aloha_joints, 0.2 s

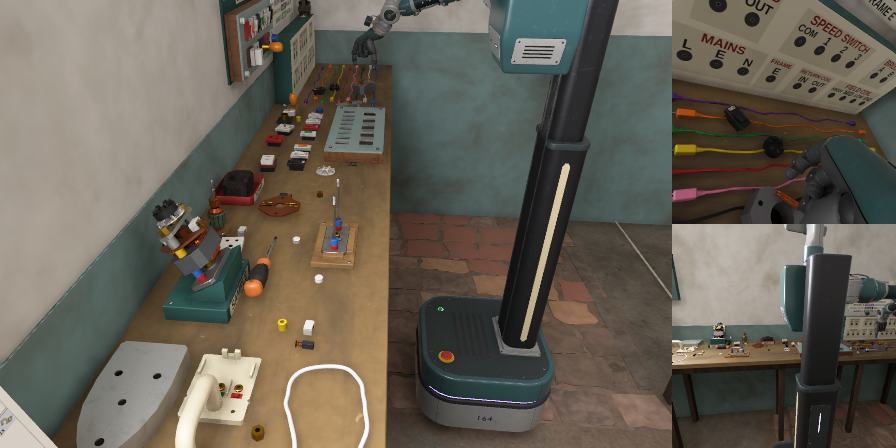R joints 95 93 -116 76 -105 36 -147, 436 -669 926, 0 1 -100, 79 -62 0, 52, tips 15 1 124, 15 92 125, 7 44 74, -10 40 66, -22 39 60. Torso joints 734. Base. Camera 344 1257 1375, 9 -86 -51, -99 -10 0
[1.664, 1.622, -2.021, 1.326, -1.836, 0.636, -2.564, 0.54, 0.015, 0.001, 0.124, 0.015, 0.092, 0.125, 0.007, 0.044, 0.074, -0.010, 0.040, 0.066, -0.022, 0.039, 0.060, 0.734, 0.000, 0.000, 0.000]

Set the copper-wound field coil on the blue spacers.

[1.672, 1.637, -2.008, 1.369, -1.886, 0.660, -2.524, 0.54, 0.015, 0.002, 0.124, 0.015, 0.093, 0.125, 0.007, 0.044, 0.074, -0.010, 0.040, 0.066, -0.021, 0.039, 0.060, 0.734, 0.000, -0.034, 0.000]
